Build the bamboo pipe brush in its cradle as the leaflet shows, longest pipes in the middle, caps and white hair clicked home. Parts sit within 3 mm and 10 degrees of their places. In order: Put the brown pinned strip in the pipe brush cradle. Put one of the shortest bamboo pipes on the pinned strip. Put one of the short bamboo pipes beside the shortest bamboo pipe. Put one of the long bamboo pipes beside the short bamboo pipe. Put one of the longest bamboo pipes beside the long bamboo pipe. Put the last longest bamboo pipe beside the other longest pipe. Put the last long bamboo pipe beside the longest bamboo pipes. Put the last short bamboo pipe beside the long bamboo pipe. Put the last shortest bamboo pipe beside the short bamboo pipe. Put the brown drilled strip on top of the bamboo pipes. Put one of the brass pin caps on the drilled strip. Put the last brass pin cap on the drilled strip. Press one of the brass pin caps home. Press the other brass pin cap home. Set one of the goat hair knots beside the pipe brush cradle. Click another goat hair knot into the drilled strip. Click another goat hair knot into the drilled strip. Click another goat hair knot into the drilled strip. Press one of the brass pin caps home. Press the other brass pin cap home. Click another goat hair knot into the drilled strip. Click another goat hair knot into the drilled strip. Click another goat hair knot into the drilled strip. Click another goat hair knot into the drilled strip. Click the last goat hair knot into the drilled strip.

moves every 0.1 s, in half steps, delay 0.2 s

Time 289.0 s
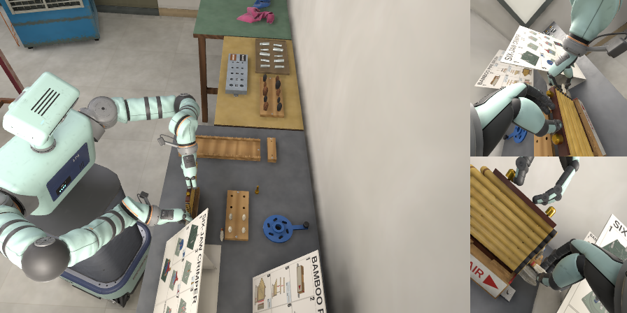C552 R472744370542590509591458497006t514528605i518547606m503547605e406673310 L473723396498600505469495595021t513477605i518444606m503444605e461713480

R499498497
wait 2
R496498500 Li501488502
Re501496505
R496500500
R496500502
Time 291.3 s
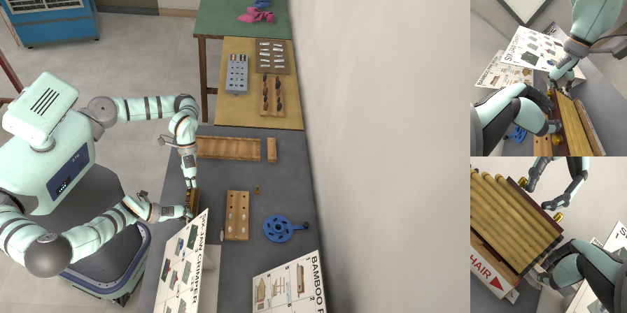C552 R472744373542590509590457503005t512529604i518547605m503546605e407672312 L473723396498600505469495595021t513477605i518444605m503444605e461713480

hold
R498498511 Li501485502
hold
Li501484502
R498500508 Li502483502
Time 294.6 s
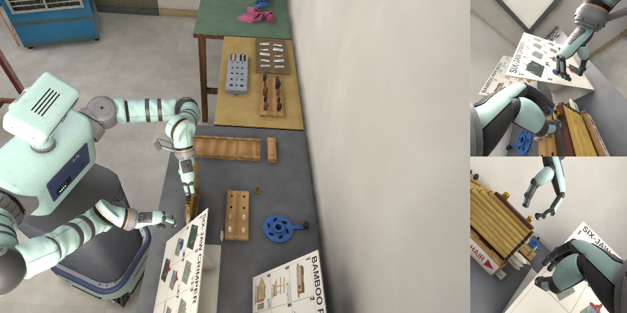C552 R456733359540591509592460504021t513522604i518556606m503556605e388662298 L472719386500600501469499595022t513477605i518442606m503444605e463711472

R473504422491492534500e440484480
R475504426489492533500t500501500e453488488 L497498501
R478504433491492530500e467494492
R485502448494494522500e479500492
R489502465495496516500e491506492
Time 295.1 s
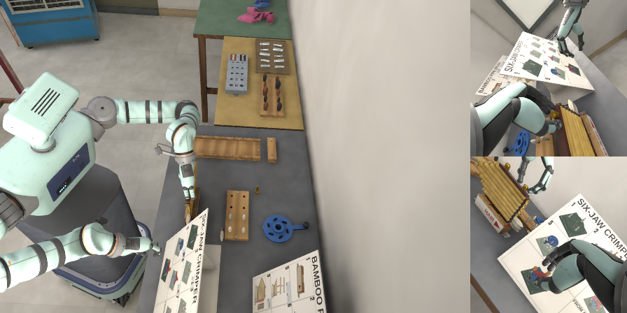C552 R446734337513599503598487513021t513522604i518556606m503556605e368657290 L472722385500600500469500595021t513477605i518444605m503444605e463714472

R493502481
hold
hold
hold
hold
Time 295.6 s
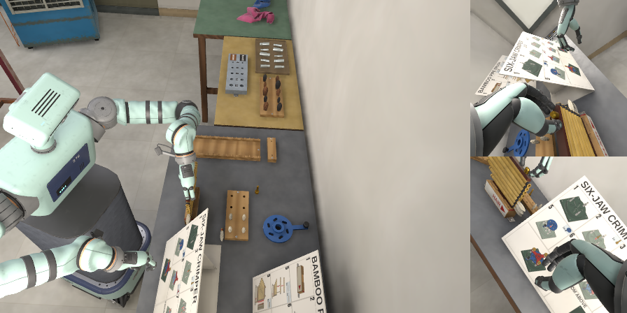C552 R443735328501600500599499517021t513523604i518556606m503556605e364658288 L473722385500600500469500595021t513477605i518444605m503444605e463713472

hold
R496498502 L499500502
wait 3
Lt500495500i500504500m500505500
hold
Lt500495500i500505500m500505500
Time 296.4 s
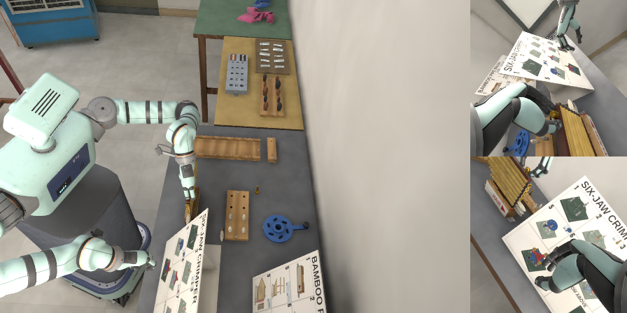C552 R443735328501600500599499517021t513523604i518556606m503556605e364657289 L473722385500600500469500595021t513477605i518444605m503444605e463714472

Lt500495500i500505500m500506500
Lt500495500i500503500m500505500
Lt500495500i500499500m500506500
Lt500500499m500506500
Lt500498499i500503499m500501499
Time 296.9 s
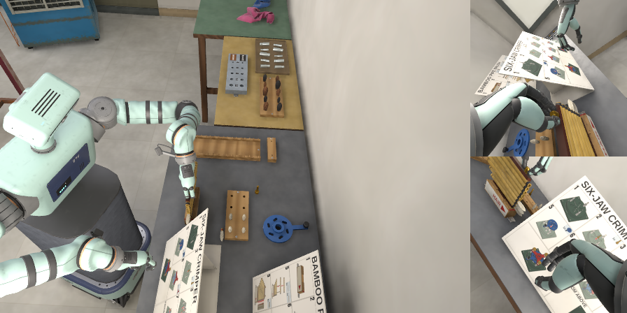C552 R443735328501600500599499517021t513523604i518556606m503556605e364657289 L473722385500600500469500595008t513471605i518449606m503452606e463714472

Lt501492497i499507498m500502498
Lt501487496i499510497m500502497
Lt501489497i499507498m500502499
L497494501t501488497i500508498m501502499
L497492501t501489496i500509497
L499490502
Lm500503499
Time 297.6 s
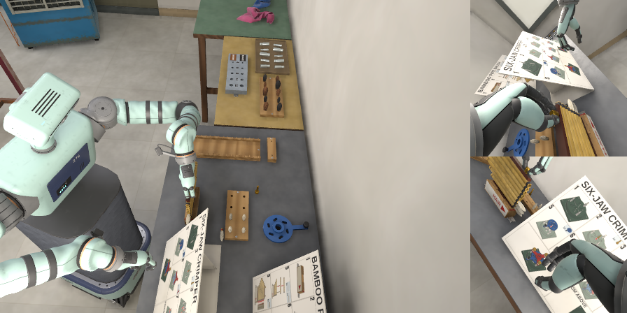C552 R443735328501600500599499517021t513523604i518556606m503556605e364658289 L473722385499600500469500595004t513469604i518449606m503455605e463714472

hold
hold
L497498501t502488496i499509497
L497500501i499510497
L497500501t502487496
L497500501
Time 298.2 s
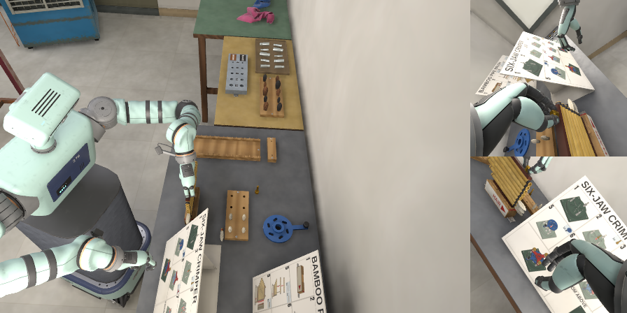C552 R443735328501600500599499517021t513523604i518556606m503556605e364657289 L473722385500600500469500595003t512468604i519449605m504455605e463713472

Lt503487495i498511496
hold
Lt503486495
hold
Lt502489496i500509497m500502499
Lt501496499i500503499m500501500
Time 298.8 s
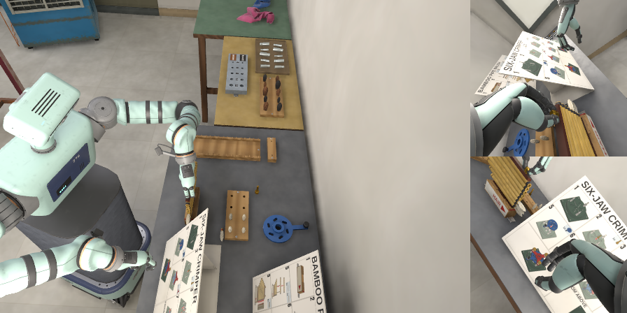C552 R443735328501600500599499517021t513523604i518556606m503556605e364658289 L473722385500600500469500595004t512469604i518449606m503455605e463714472

Lt500501500i500499500m500499500
Lt500501500m500498500
Lt500502500i500498500m500498500
Lt500502500i500498500m500497500
Lt500506500i500495500m500492500
Lt500507500i500495500m500490500
Li500498499m500493500
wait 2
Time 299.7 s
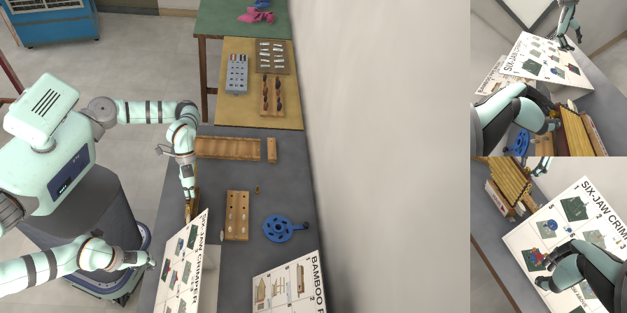C552 R443735328501600500599499517021t513523604i518556606m503556605e364658289 L473722385500600500469500595019t512476605i518443606m503446605e463714472

hold
L499494502
L498478508
L499464521
L500472554e489492540
L500488584e478506571
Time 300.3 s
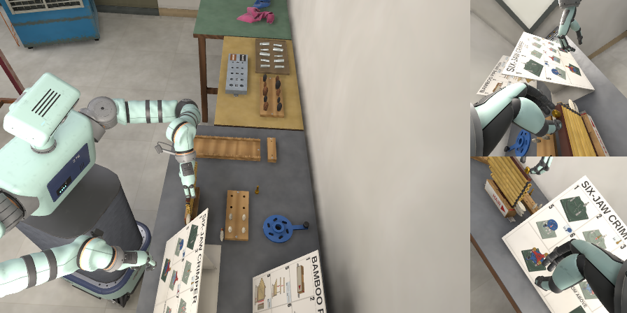C552 R443736328501600500599499517021t513523604i518556606m503556605e364658289 L473720387500600500469500595021t512478605i518443605m503444605e463712472

L499502586
L499512570
L500518538
L498522511
L497514501
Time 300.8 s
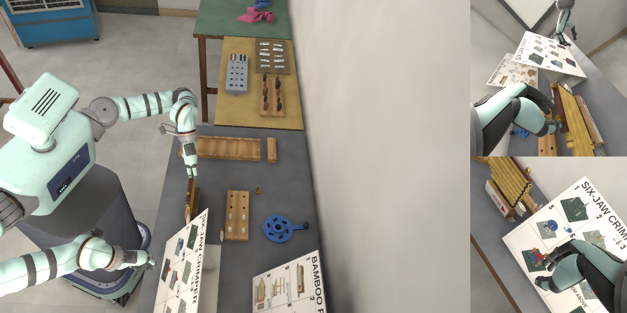C552 R443735329501600500599499517021t513523604i518556606m503556605e364657289 L473719405500600499469501595021t512478605i518443605m503444605e458712489

hold
hold
L499498502
Lt500496500i500502500m500502500
Lt500494500i500504500m500505500
hold
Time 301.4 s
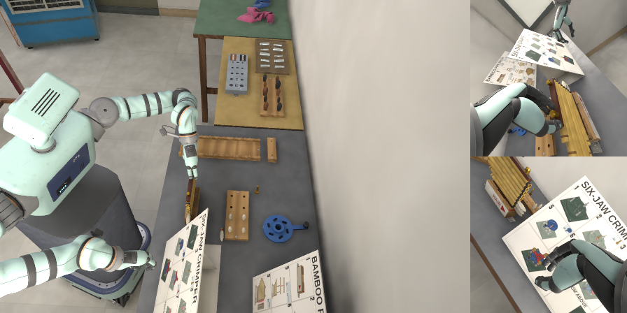C552 R443735328501600500599499517021t513523604i518556606m503556605e364657289 L473722405500600500469500595021t512478605i518443605m503444605e457714491

Lt500495500i500504500m500505500
Lt500495500i500504500m500505500
Lt500495500i500501500m500505500
Lt500495500i500499500m500505500
Lt500500499m500505500
